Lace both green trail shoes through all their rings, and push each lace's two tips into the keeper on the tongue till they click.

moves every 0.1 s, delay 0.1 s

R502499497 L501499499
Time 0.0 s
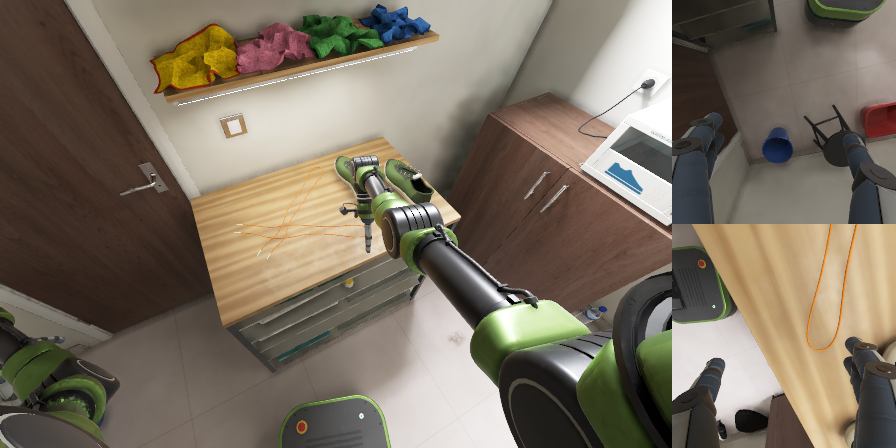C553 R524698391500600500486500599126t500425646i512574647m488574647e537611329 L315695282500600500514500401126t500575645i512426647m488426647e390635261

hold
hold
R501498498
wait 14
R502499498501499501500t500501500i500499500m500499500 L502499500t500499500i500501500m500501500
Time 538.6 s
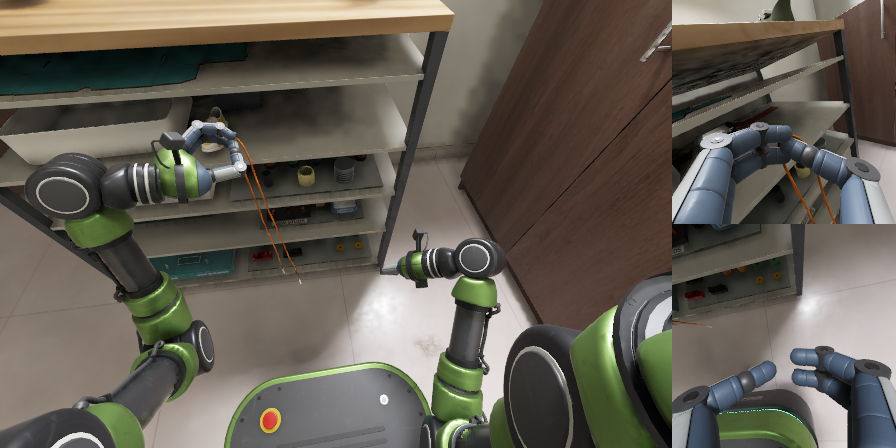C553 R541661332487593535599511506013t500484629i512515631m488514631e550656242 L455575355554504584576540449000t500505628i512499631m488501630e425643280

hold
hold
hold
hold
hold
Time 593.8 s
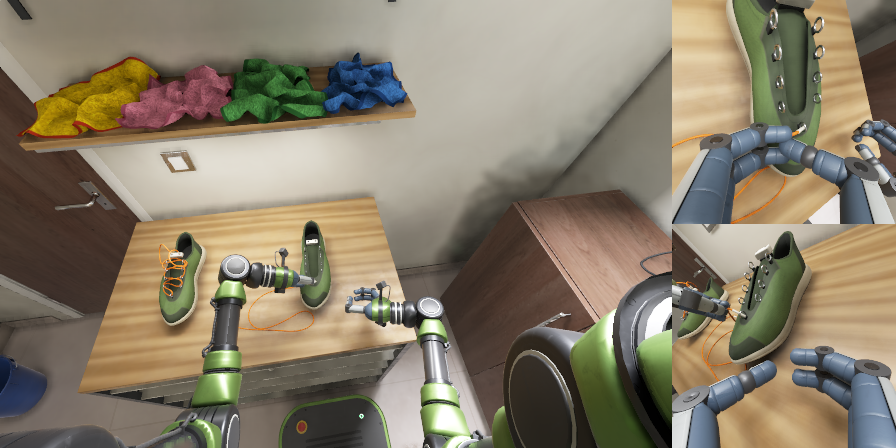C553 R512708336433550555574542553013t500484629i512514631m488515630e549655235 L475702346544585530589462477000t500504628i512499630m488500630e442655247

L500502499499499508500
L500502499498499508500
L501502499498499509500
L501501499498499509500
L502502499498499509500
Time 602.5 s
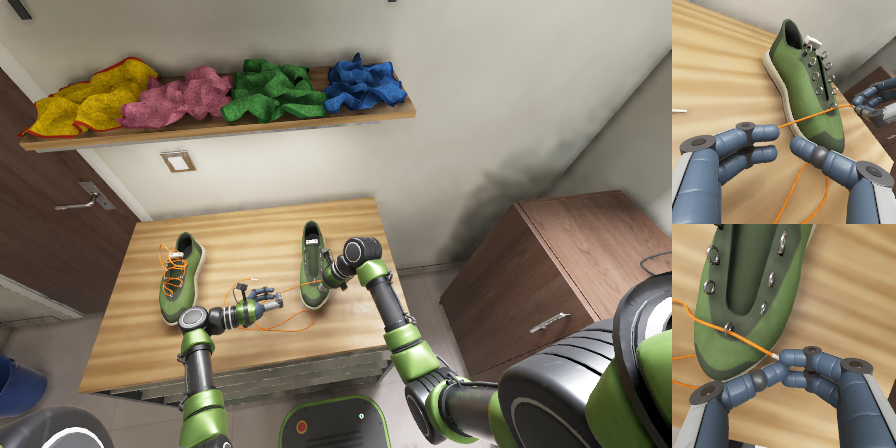C553 R499704345496597525585491552000t500496628i512504631m488504630e548655260 L453706338555550567583459463010t500514630i512487631m488487631e444656234

hold
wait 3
R511499496501500498500
R524500493502499497500
R543501489502499495500
R559502486503498493500
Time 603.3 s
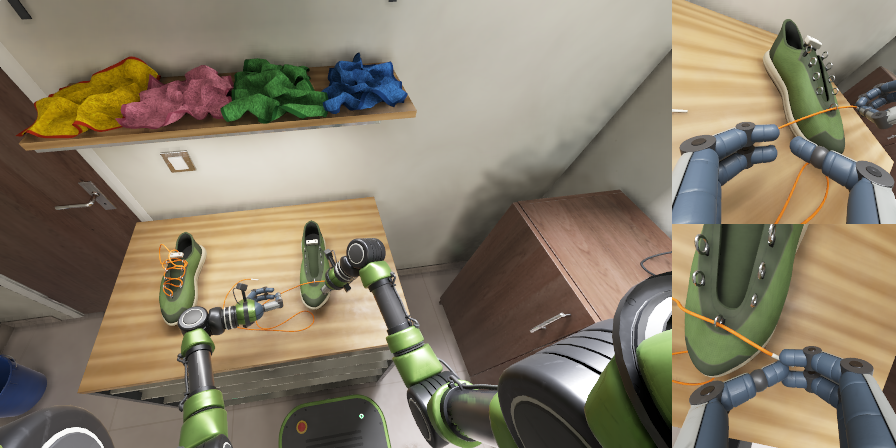C553 R503704344498597526585488552000t500496628i512504631m488504630e549656259 L454706337555550567583459463010t500514630i512487631m488487631e444656233

R572503484504498491500
R580503481504498490500
R585503480504498489500
R587503479504497489500
R587504479505497488500
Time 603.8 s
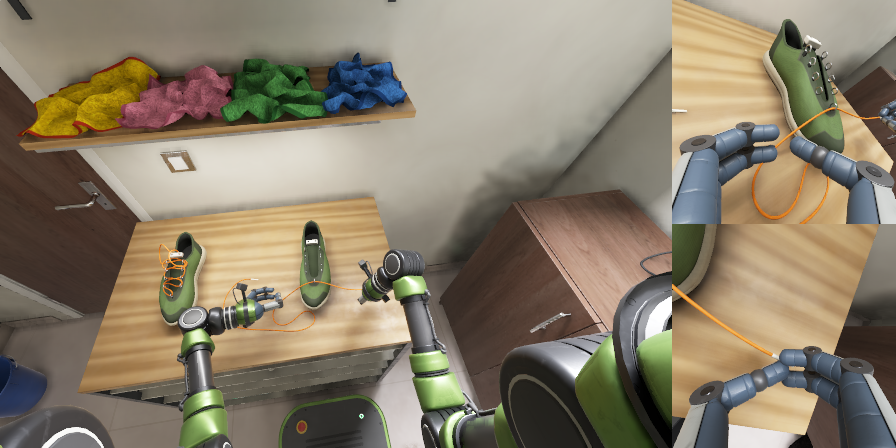C553 R533705338508595531581476553000t500496628i512504631m488504630e553656246 L453706338555550567583459463010t500514630i512487631m488487631e443656234

R587504479504498488500
R588504479504498488500
R587503480504498488500
R583504480504498489500
R577503481503498489500
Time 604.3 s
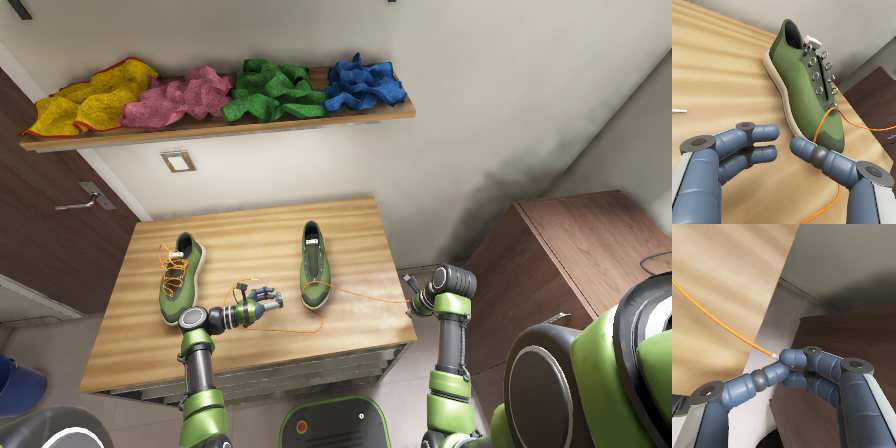C553 R568707330520591537574461554000t500496628i512504631m488504630e549655236 L453706338555550567583459463010t500514630i512487631m488487631e443656234

R564503484502499491500
R548502488501498492500
R525502496499494494500
R505502503496487494500
R487503511493477493500 L500500499
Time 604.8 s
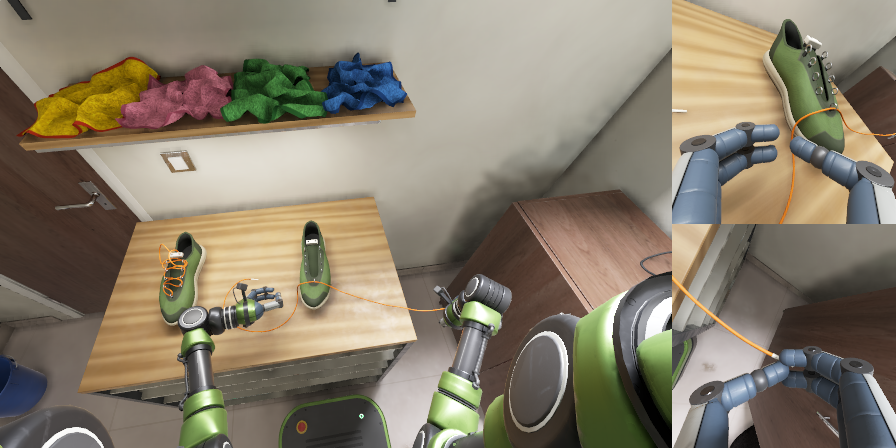C553 R589708326528587540567453557000t500496628i512504631m488504630e544655237 L453706338555550567583459463010t500514630i512487631m488487631e443656234

R475504517492468491500
R467506521491460488500
R462507524491455487500
R460507526491451486500
R459507526490450485500
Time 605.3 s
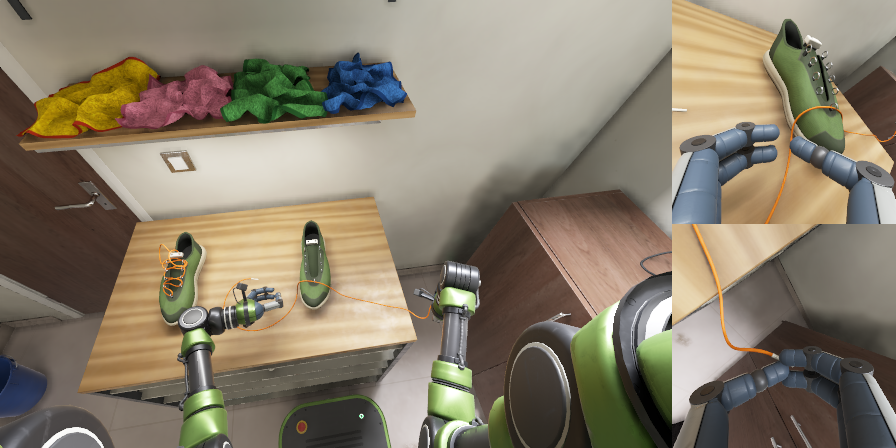C553 R578711333520589542524454586000t500496628i512504631m488504630e549655241 L453706338555550567583459463010t500514630i512487631m488487631e443656234

R459507526489450485500
R459507526488450486500
R459507526486450487500
R459506527483451488500
R460506526480451489500
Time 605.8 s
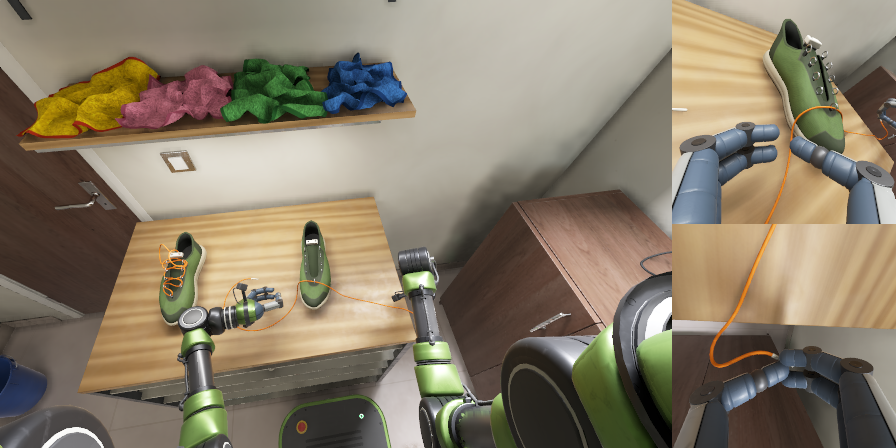C553 R561714345510592537453472584000t500496628i512504631m488504630e552656251 L453706338555550567583459463010t500514630i512487631m488487631e443656234

R460506526477452490500
R460506525476452491500
R458506524476453493500
R455506523480452496500
R450506521484451499500
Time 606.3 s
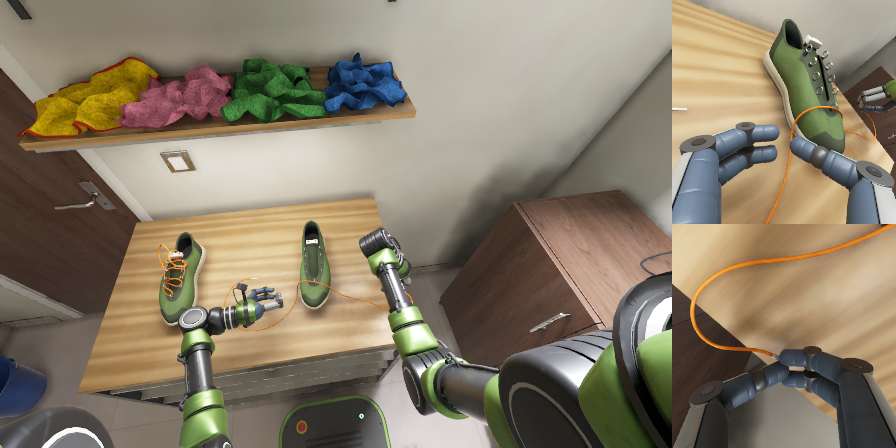C553 R545717355506599511408501539000t500496628i512504631m488504630e547654270 L453706337555550567583459463010t500514630i512487631m488487631e443656233

R445507518489451502500
R441508516494453503500
R444509513497460503500
R451510510499468502500
R463511507500480502500
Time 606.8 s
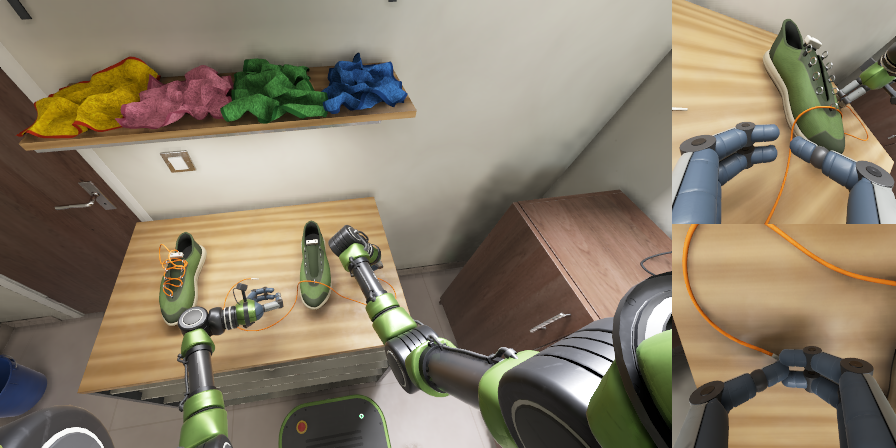C553 R523720362502600499403501476000t500496628i512504631m488504630e540651279 L453706337555550567583459463010t500514630i512487631m488487631e444656233

R475511504
R486508502
hold
hold
hold
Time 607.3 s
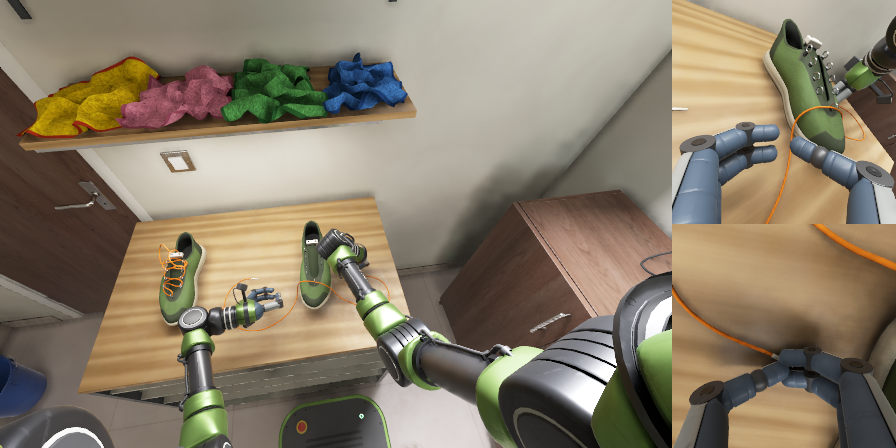C553 R514724364500600499407500463000t500496628i512504631m488504630e536649282 L453706337555550567583459463010t500514630i512487631m488487631e444656233

hold
R501500499t500501499i500498498m500499499
Rt500496500i500503499m500504500
Rt500490501i500508500m500509500
Rt500489502i500510501m500510501
Ri500508500
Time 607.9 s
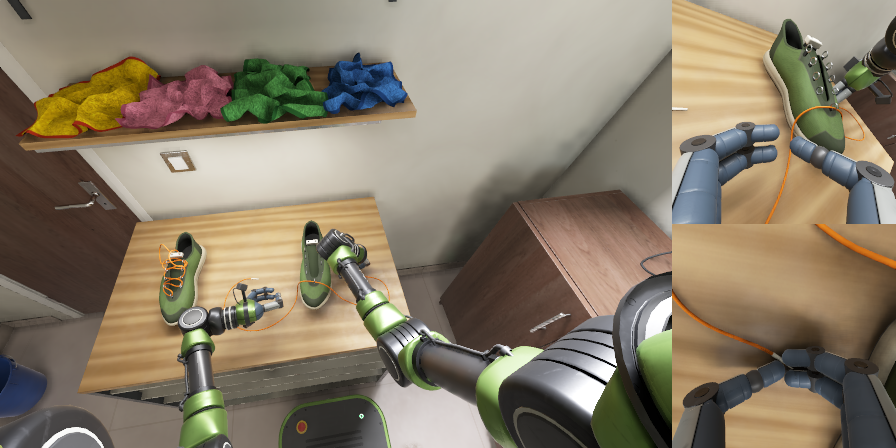C553 R514724364500600500407500463002t500490629i512509630m488509630e536649282 L453706337555550567583459463010t500514630i512487631m488487631e444656233

Ri500504500
Rt500498500
hold
hold
Rt500499500
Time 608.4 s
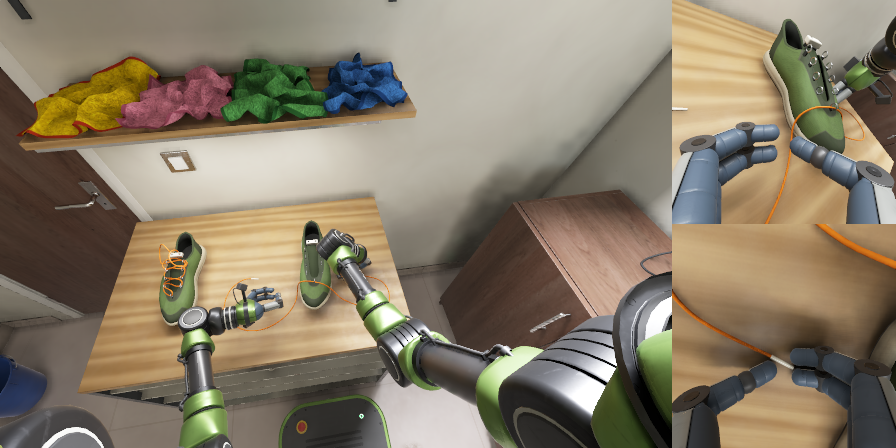C553 R514724364500600500407500463013t500484629i512514631m488514631e536649282 L453706337555550567583459463010t500514630i512487631m488487631e444656233

R500496499
R500490499
R501485499501504499500
R502485498501512499500
R503487498503522498500t500501500
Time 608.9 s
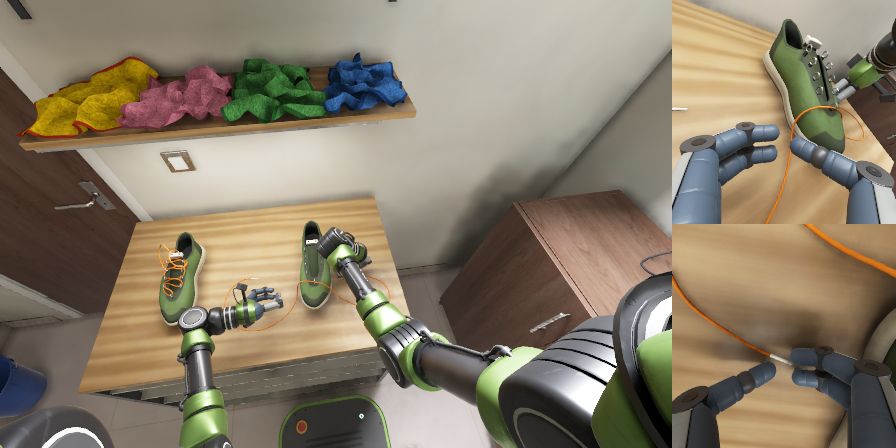C553 R514721364501600500406501465014t500484629i512514631m488514631e536649282 L453706337555550567583459463010t500514630i512487631m488487631e444656233

R505490497504532498500
R506492496506541500500
R507493496509549503500
R508494495512552507500
R509495494516553513500
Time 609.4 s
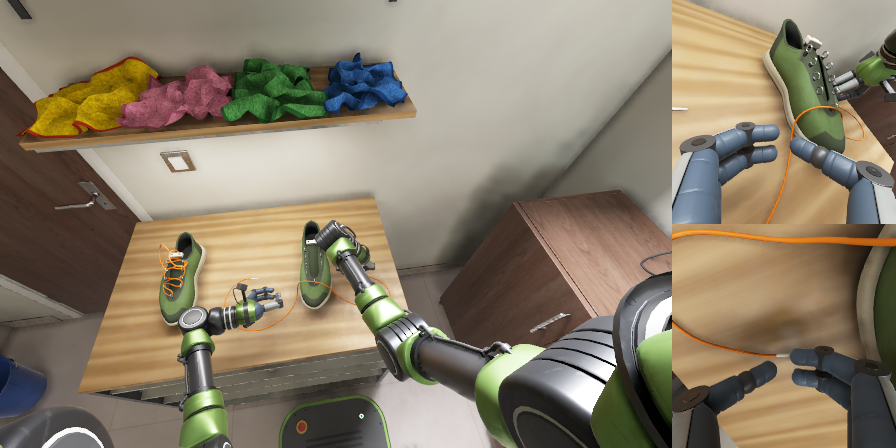C553 R516718363502600508401500516013t500485629i512514631m488514631e535648284 L454706337555550567583459463010t500514630i512487631m488487631e444656233

R510496493518553518500 L501499499
R510496494517554521500
R509496494513554522500
R509495495508555523500
R509495495502556522500
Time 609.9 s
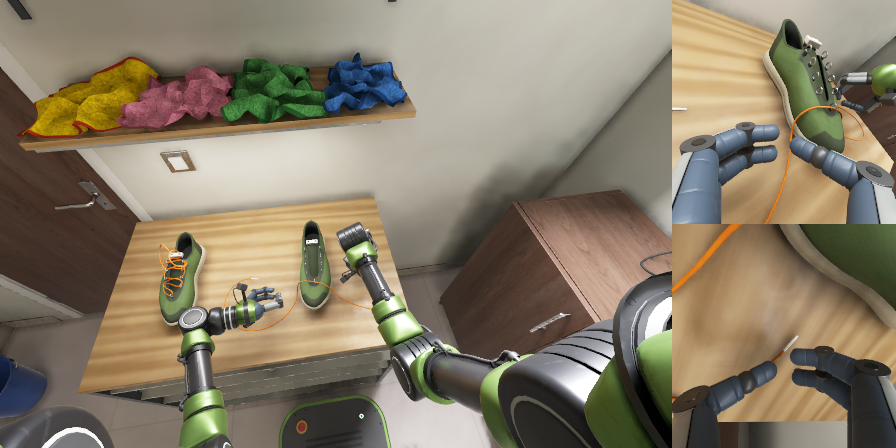C553 R519716361492594532442469575013t500485629i512514631m488514631e542652277 L453706338555550567583459463010t500514630i512487631m488487631e443656234

R509495496497556521500
R508496496492556519500
R508495496487555518500
R508495496482555515500
R508495497477554513500
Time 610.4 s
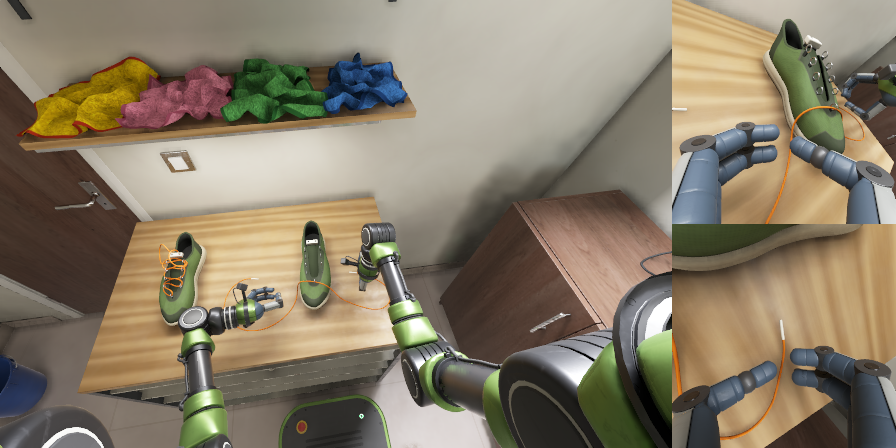C553 R522715360493594532521470593013t500485629i512514631m488514631e547653273 L453706338555550567583459463010t500514630i512487631m488487631e444656234

R507495498474553509500
R507495498474554506500
R506495497478553503500
R506496496485550500500
R505496496491544498500
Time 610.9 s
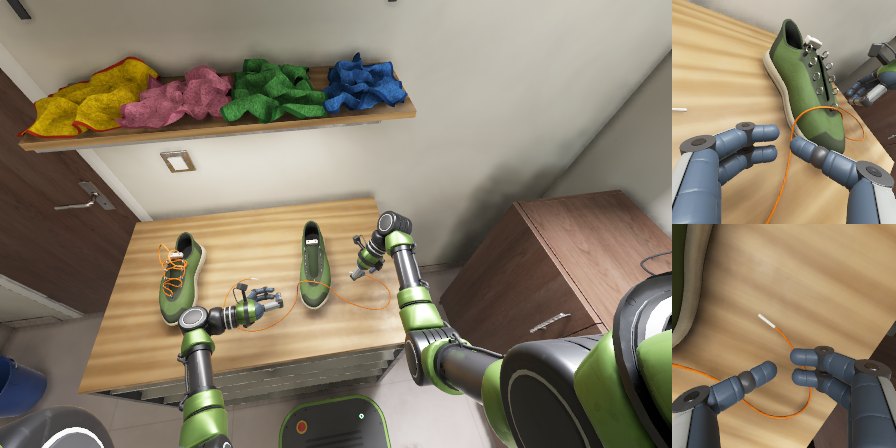C553 R525713359496600504583501556013t500485629i512514631m488514631e549651280 L453706337555550567583459463010t500514630i512487631m488487631e443656233

R504497496496535498500
R503497497499524498500
R502499498500513499500
R501499499
hold
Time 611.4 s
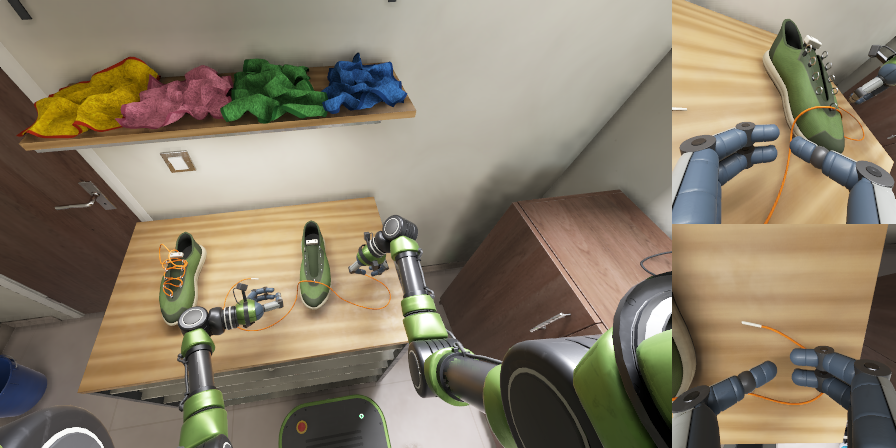C553 R526712358500600500598501520013t500485629i512514631m488514631e550653276 L453706338555550567583459463010t500514630i512487631m488487631e443656234

hold
hold
R496507502500502500500m500499499
R492515506500504500500t500503499i500498499m500497499
R489523510500506500500t500502500i500498500m500498500
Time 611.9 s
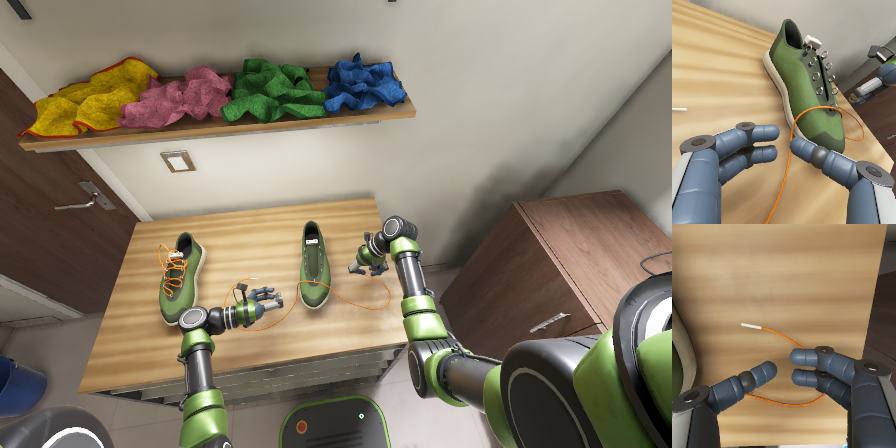C553 R526713359500600500598501518012t500485629i512514631m488514631e550653275 L453706338555550567583459463010t500514630i512487631m488487631e443656234

R488525511500507500500t500503498i500497499m500497499
R491523508t500501500i500499500m500499500
R495519504501503500500t500502499i500498499m500498499
R498514501t500498501i500501500m500500501
R499512499t500499502i500500501
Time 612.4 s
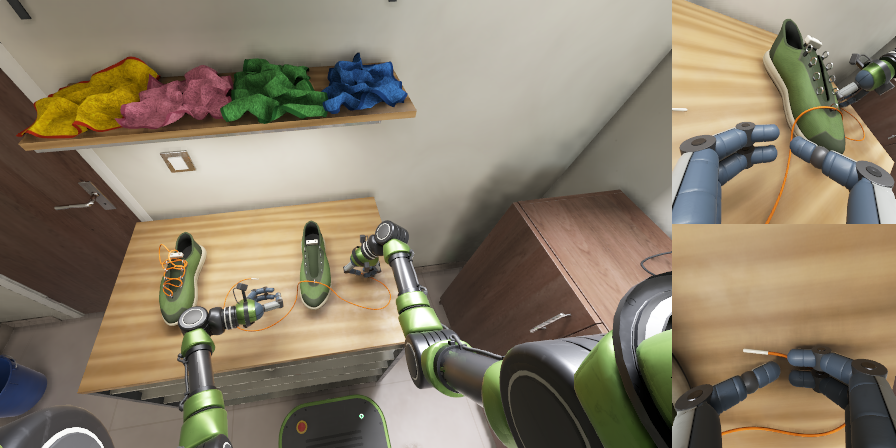C553 R522723362500600499599500511006t500488628i512512630m488511630e549651279 L453706337555550567583459463010t500514630i512487631m488487631e444656233

Rt500499501
R500504499
hold
hold
Rt500499502m500501500
hold
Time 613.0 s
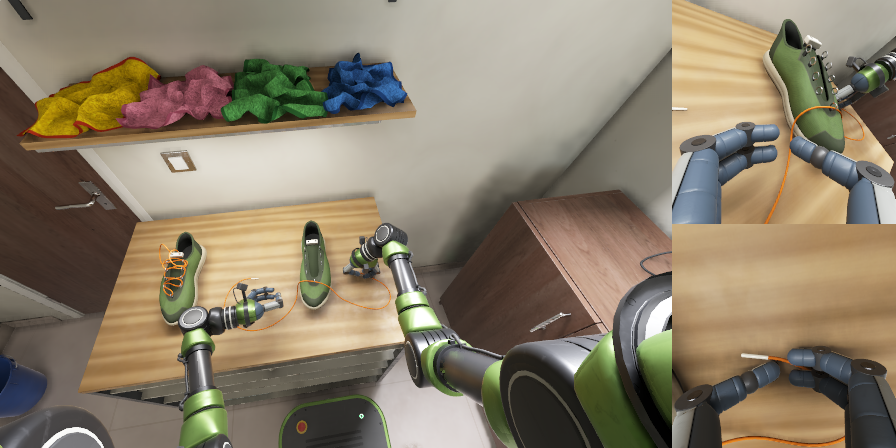C553 R522725363499600500599501511007t500488628i512512631m488512631e549651280 L453706338555550567583459463010t500514630i512487631m488487631e444656234

Rt500503501i500495500m500495500
Rt500504501
Ri500495500m500495500
Rt500503501i500495500m500495500
Rt500503501i500495500m500495500
Rt500503501i500495500m500495500
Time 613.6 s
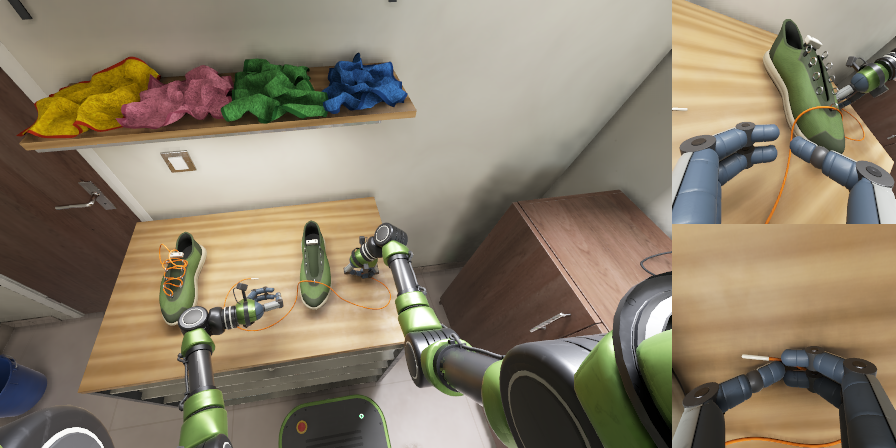C553 R522725363499600500599501511000t500493628i512505631m488505630e549651280 L453706338555550567583459463010t500514630i512487631m488487631e444656234

Rt500503501i500495500m500496500
Rt500504501
hold
Rt500504500
Rt500504497i500495497m500495497
Rt500508494i500491495m500492495
Rt500511492i500489493m500489493
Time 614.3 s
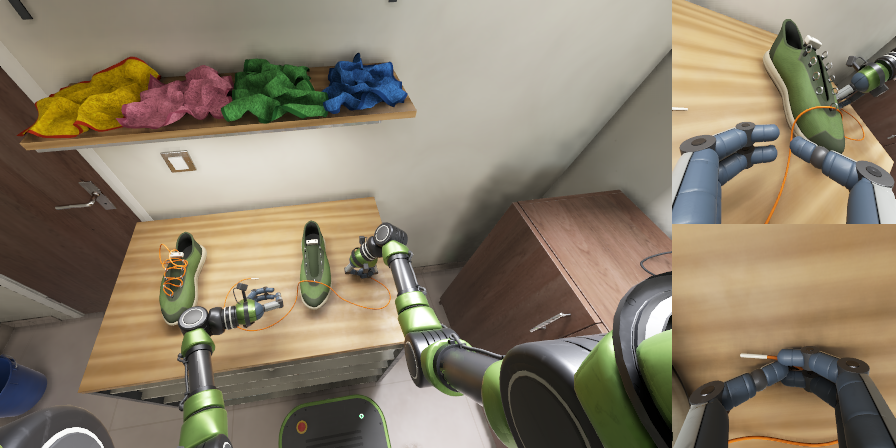C553 R522724363499600500599500511000t500495629i512503632m488503631e549651280 L454706338555550567583459463010t500514630i512487631m488487631e444656234

hold
hold
hold
hold
hold
hold
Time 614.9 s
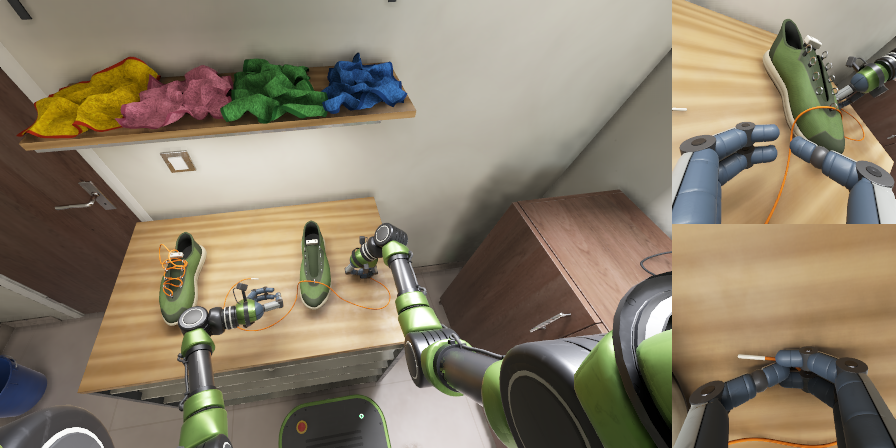C553 R522725363500600500599500511000t500496628i512501630m488500630e549651280 L453706338555550567583459463010t500514630i512487631m488487631e443656234

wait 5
R500497498
R500491497
R500479495500498500500
R500465492502496501500
R499448486503494502500
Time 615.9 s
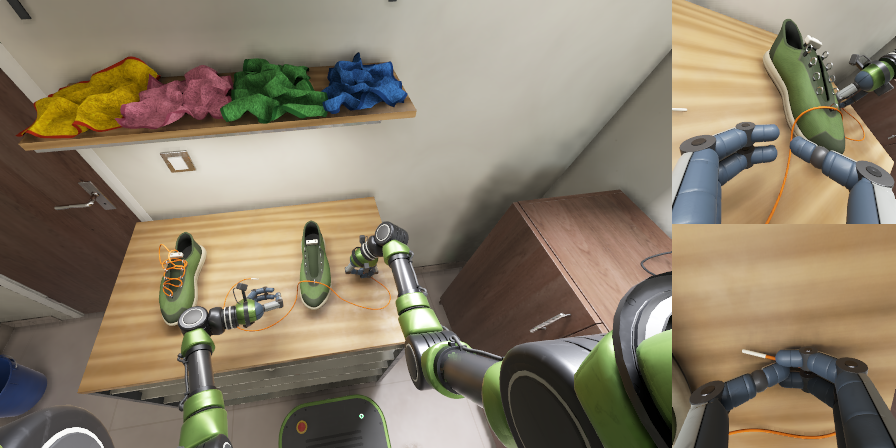C553 R522721361500600500599500512000t500496628i512501630m488500630e549652279 L453706337555550567583459463010t500514630i512487631m488487631e444656233

R497435481505491503500
R489429477507487504500
R477430476508484504500
R457446479511480505500
R440466484512478505500
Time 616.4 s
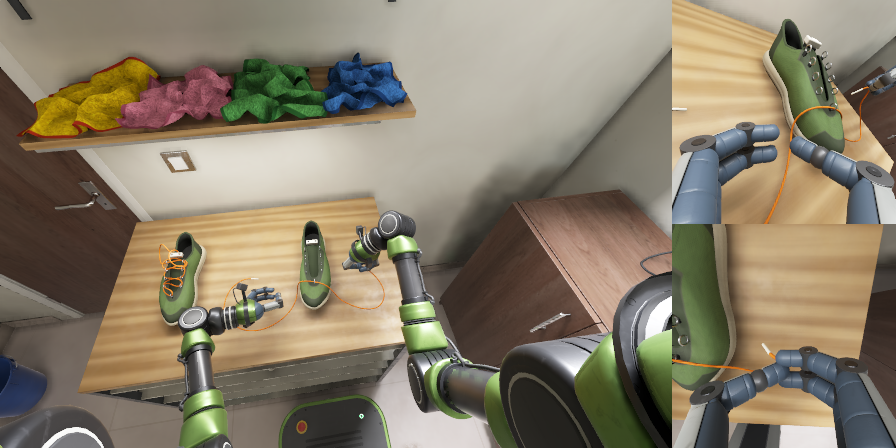C553 R517696355494599509596503527000t500496628i512501630m488500630e549654270 L453706338555550567583459463010t500514630i512487631m488487631e443656234

R433486490511480504500
R436499495508485503500
R447506499
R459508501
R474506501
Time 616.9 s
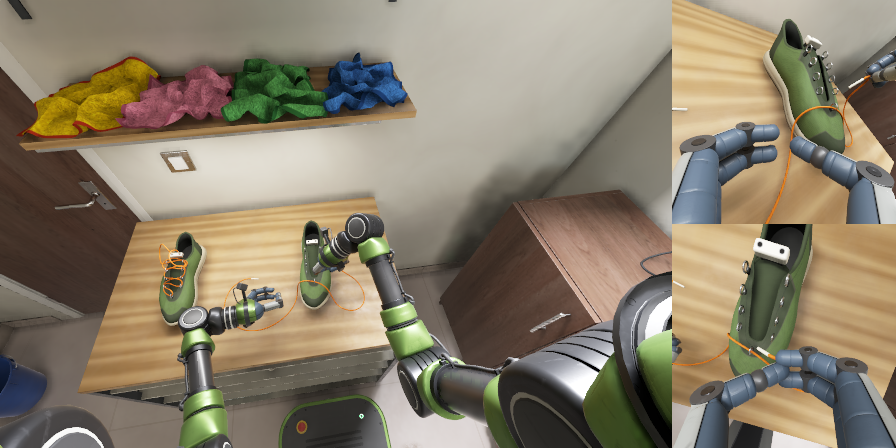C553 R493691352487597519588502548000t500496628i512501630m488500630e546654270 L454706338555550567583459463010t500514630i512487631m488487631e444656234

R487504500
hold
hold
hold
hold
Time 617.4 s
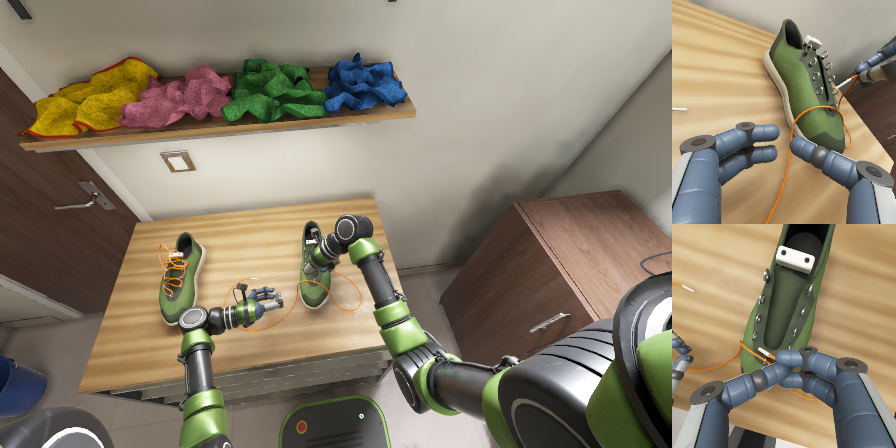C553 R488693353487597519587502548000t500496628i512501630m488500630e543653272 L453706338555550567583459463010t500514630i512487631m488487631e444656233

R501499500500500507500
R501499500499500514500
R501499499498500522500
R502499499498501527500
R502499499498501527500
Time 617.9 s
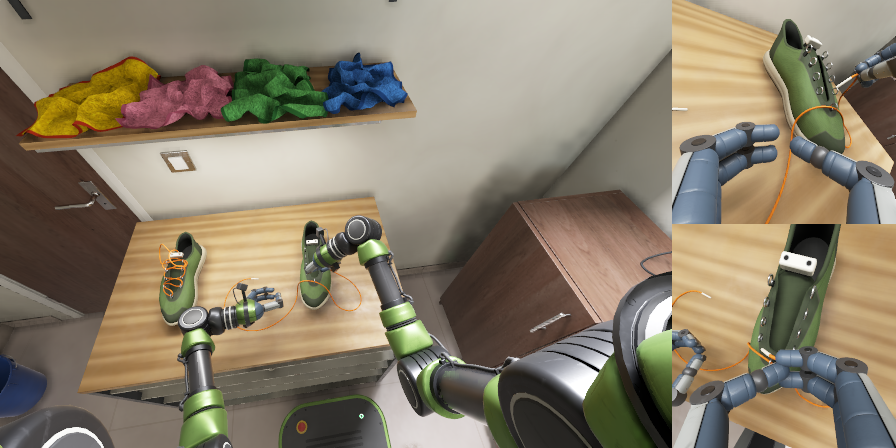C553 R488693353472594518586517548000t500496628i512501630m488500630e545654270 L454706338555550567583459463010t500514630i512487631m488487631e444656233

R502499500498501524500
R501499499499501516500
R501499499499501509500
R500499499
hold
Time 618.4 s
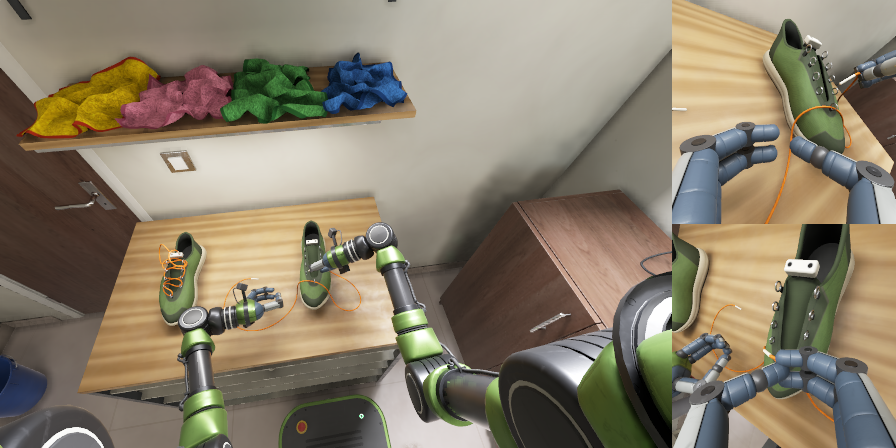C553 R487692353448584516579540547000t500496628i512501630m488500630e548654267 L453706338555550567583459463010t500514630i512487631m488487631e443656234

hold
hold
hold
R500506502500504500500
R500512505500508500500
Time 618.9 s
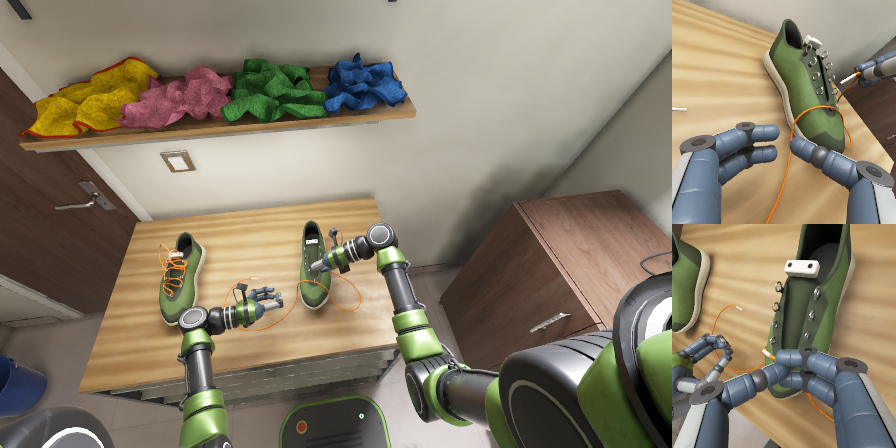C553 R487692353448584516579540546000t500496628i512501630m488500630e549654267 L453706338555550567583459463010t500514630i512487631m488487631e444656234

R499516504500508500500
R498514503500506500500
R498510500501504500500
hold
hold
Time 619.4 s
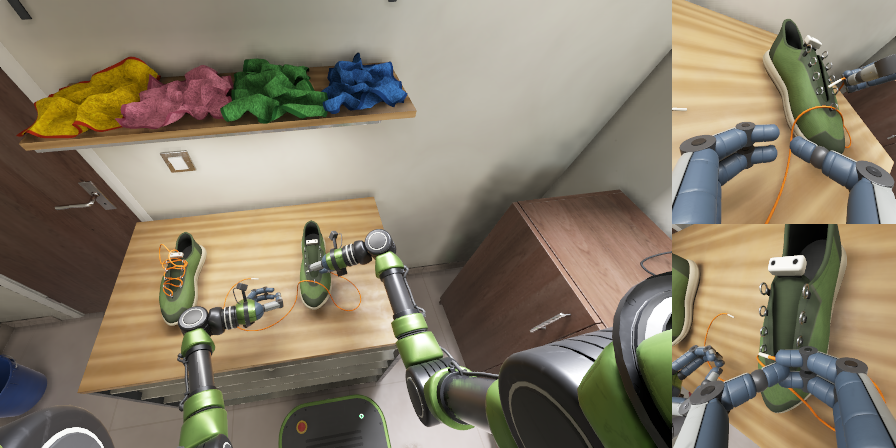C553 R487698355450584521583540539000t500496628i512501630m488500630e549655266 L453706338555550567583459463010t500514630i512487631m488487631e444656234

R500500499500500500500
hold
hold
hold
R499501500
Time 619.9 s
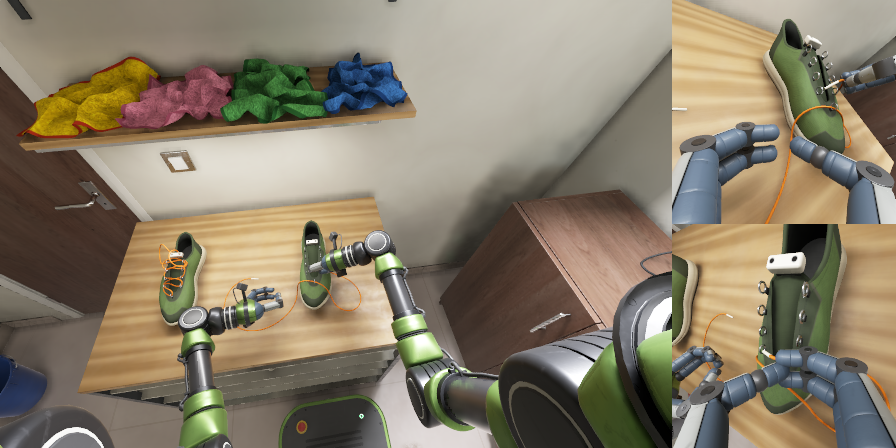C553 R487698355450584521583540539000t500496628i512501630m488500630e549655265 L453706338555550567583459463010t500514630i512487631m488487631e444656234

R498503500
R496504500
R495504499
R495503498
R495503498
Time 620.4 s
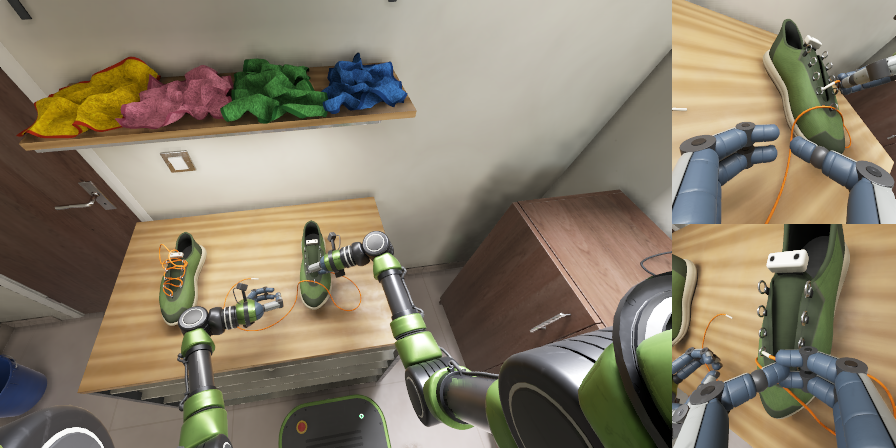C553 R485700355450584521583540539000t500496628i512501630m488500630e548655266 L453706338555550567583459463010t500514630i512487631m488487631e444656234

R497502498
hold
hold
hold
Rt500506496i500493496m500494497
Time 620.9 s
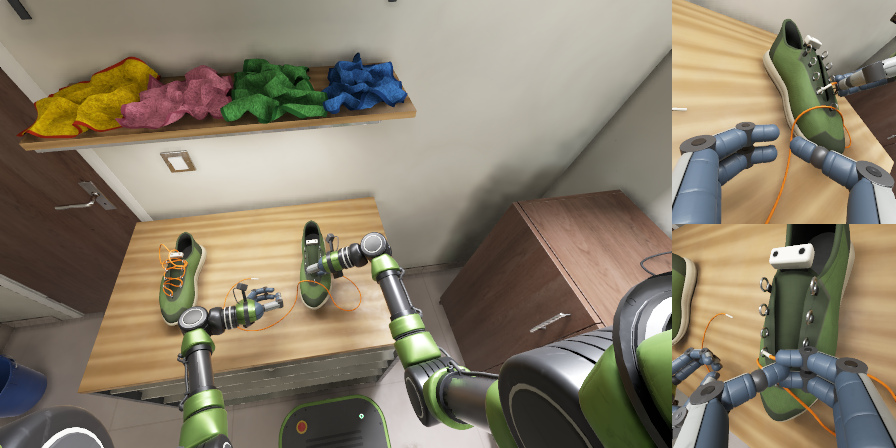C553 R484700354450584521583540539000t500496628i512501630m488500630e548655266 L453706338555550567583459463010t500514630i512487631m488487631e444656234

R500500499500500499500t500504498i500495498m500497498
R499500499500500498500
R498501499500500496500
R498501499500501494500
R498501499500501493500i500495497m500495497
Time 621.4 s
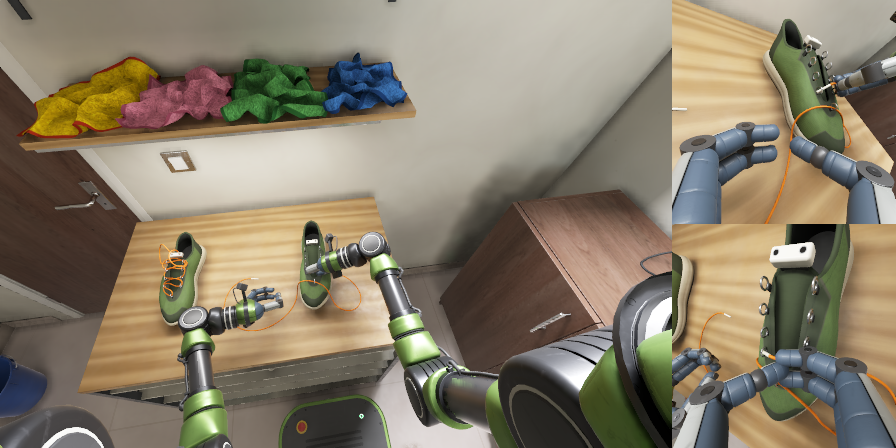C553 R484701355452585521584538539000t500496628i512501631m488501630e548655266 L453706338555550567583459463010t500514630i512487631m488487631e443656234

R498500499500500493500
R499500499500500492500
R499500499500500492500
R499500499500501491500
R499500499500501491500
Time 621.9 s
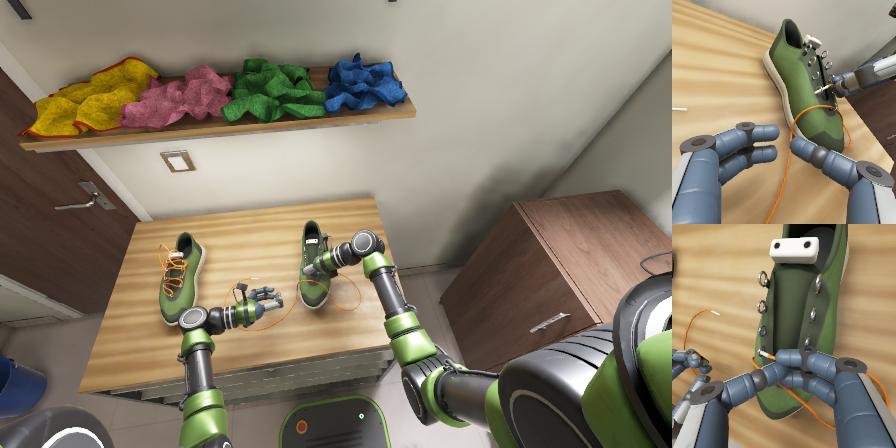C553 R483701354462590521588528538000t500496628i512501631m488501630e547654267 L453706338555550567583459463010t500514630i512487631m488487631e444656234

R499500499500500491500m500496497
R499500499500500492500
R499500499500500492500
R499500499500501491500
R498500499500500491500
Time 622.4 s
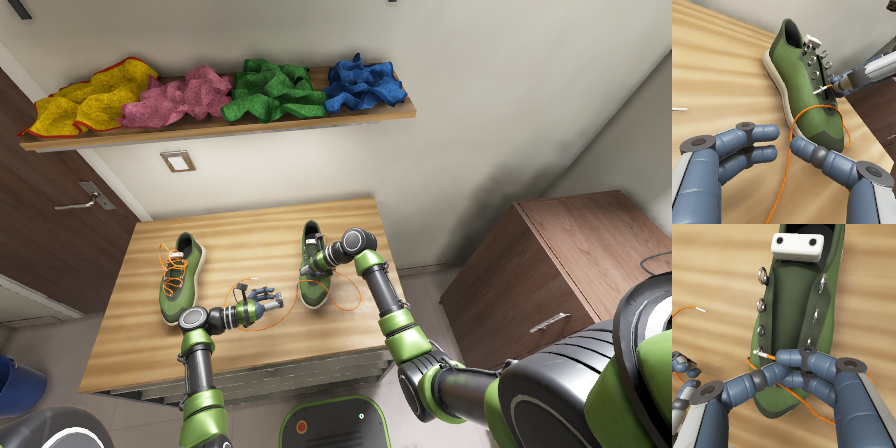C553 R483702354473594521591518538000t500496628i512501631m488501630e546654268 L453706338555550567583459463010t500514630i512487631m488487631e444656234

R498500499500501491500
R498500499500500491500
R498500499500500491500
R498500499500500491500m500495497
R498500498500501491500
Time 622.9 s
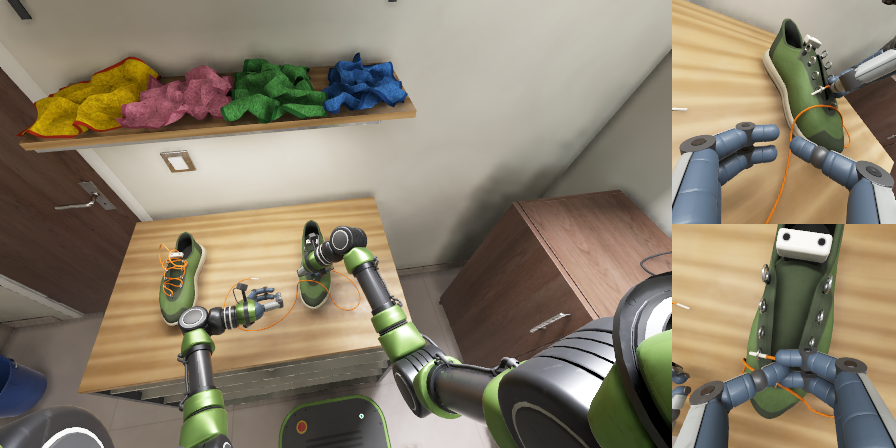C553 R483702354486597521593506537000t500496628i512501631m488501630e543654270 L453706338555550567583459463010t500514630i512487631m488487631e444656234

R497500498500501492500
R497500498500501492500
R496500498500500492500
R496500498500500491500t500505497
R496501498500500491500
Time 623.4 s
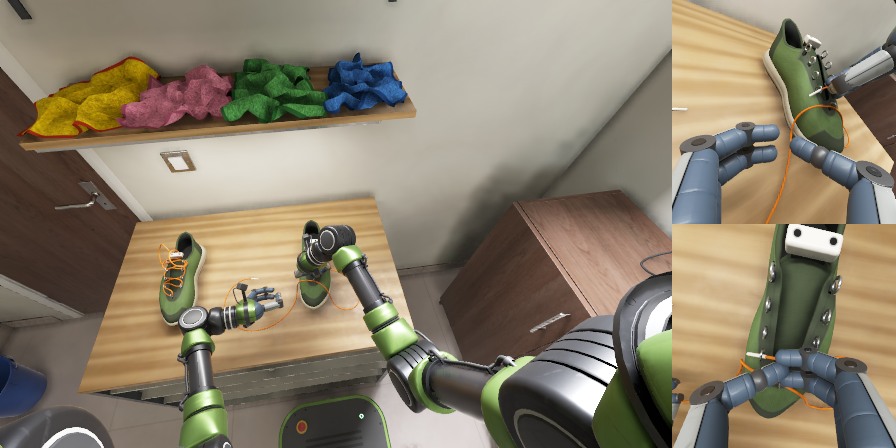C553 R482702354497598521593495536000t500496628i512501631m488501630e541653272 L454706338555550567583459463010t500514630i512487631m488487631e444656234

R497500499500501491500
R497500499500501493500t500506496i500494496
hold
R500500499500500498500m500494497
hold
